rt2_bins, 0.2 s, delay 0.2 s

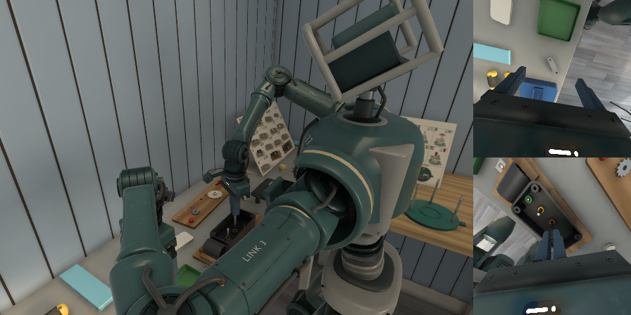R 344 20 959, -1 0 -100, 87 -49 -1, 7. L 327 366 1028, 0 0 -100, -100 -1 0, 99. Base. Camera -48 632 1494, 48 -76 -43, -84 -54 1

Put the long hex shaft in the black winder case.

0 128 128 128 128 128 128 255 128 128 128 128 128 128 26 128 128 128
